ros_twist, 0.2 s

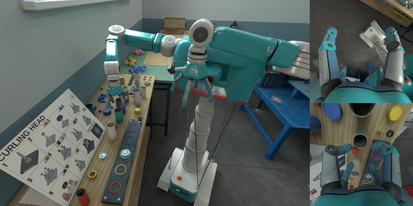R 370 -434 143, 0 0 -100, 21 98 0, 61, tips 0 -36 123, 37 0 123, 0 38 123, -37 0 123. L 418 -23 356, 0 0 -100, 0 -100 0, 126, tips 0 73 123, 73 0 123, 0 -73 123, -73 0 123. Base. Camera 930 87 663, -73 -37 -57, -46 89 2

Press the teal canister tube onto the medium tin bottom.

right_twist: {linear: {x: -0.056, y: -0.051, z: -0.035}, angular: {x: 0.02, y: -0.01, z: -0.14}}
right_gripper: {position: 0.061}
right_thumb: {thumb_x: 0.000, thumb_y: 0.000, thumb_z: 0.000}
right_index: {index_x: 0.000, index_y: 0.000, index_z: 0.000}
right_middle: {middle_x: 0.000, middle_y: 0.000, middle_z: 0.000}
right_ring: {ring_x: 0.000, ring_y: 0.000, ring_z: 0.000}
left_twist: {linear: {x: 0.000, y: 0.000, z: 0.000}, angular: {x: 0.00, y: 0.00, z: 0.00}}
left_gripper: {position: 0.126}
left_thumb: {thumb_x: 0.000, thumb_y: 0.000, thumb_z: 0.000}
left_index: {index_x: 0.000, index_y: 0.000, index_z: 0.000}
left_middle: {middle_x: 0.000, middle_y: 0.000, middle_z: 0.000}
left_ring: {ring_x: 0.000, ring_y: 0.000, ring_z: 0.000}
cmd_vel: {linear: {x: 0.000, y: 0.000}, angular: {z: 0.00}}
